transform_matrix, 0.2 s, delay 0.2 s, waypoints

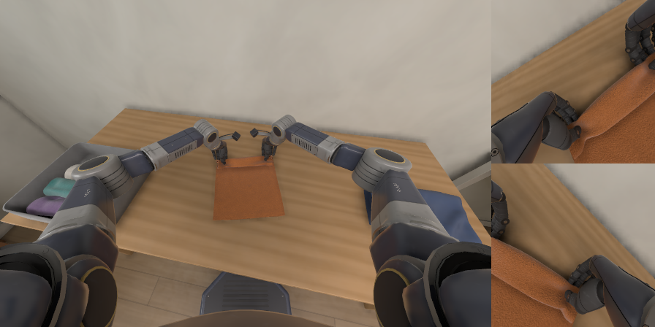R 623 -96 821, -27 7 -96, 96 11 -26, 8, tips 16 36 123, 21 58 125, 4 59 124, -13 55 122, -27 56 109. L 600 101 820, -27 -9 -96, -96 3 26, 8, tips 16 -37 123, 21 -60 125, 4 -61 125, -13 -57 122, -28 -58 109. Base. Head 0 52. Camera 109 0 1425, 62 0 -79, 0 -100 0
right matrix: -0.088 0.958 -0.272 0.623 0.991 0.111 0.069 -0.096 0.096 -0.264 -0.960 0.821; gripper: 0.008; thumb: 0.016 0.036 0.123; index: 0.021 0.058 0.125; middle: 0.004 0.059 0.124; ring: -0.013 0.055 0.122; little: -0.027 0.056 0.109
left matrix: -0.009 -0.964 -0.266 0.600 -0.996 0.033 -0.087 0.101 0.092 0.265 -0.960 0.820; gripper: 0.008; thumb: 0.016 -0.037 0.123; index: 0.021 -0.060 0.125; middle: 0.004 -0.061 0.125; ring: -0.013 -0.057 0.122; little: -0.028 -0.058 0.109
base: 0.000 0.000 0.000
head: -0.002 0.902

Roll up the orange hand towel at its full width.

right matrix: -0.092 0.992 -0.087 0.618 0.992 0.098 0.078 -0.098 0.085 -0.079 -0.993 0.832; gripper: 0.000; thumb: 0.017 0.050 0.118; index: 0.020 0.050 0.123; middle: 0.004 0.055 0.123; ring: -0.013 0.053 0.122; little: -0.027 0.055 0.109
left matrix: -0.011 -0.996 -0.090 0.595 -0.996 0.018 -0.082 0.103 0.084 0.089 -0.993 0.832; gripper: 0.000; thumb: 0.016 -0.049 0.119; index: 0.021 -0.052 0.123; middle: 0.004 -0.057 0.123; ring: -0.013 -0.056 0.122
head: 0.000 0.902
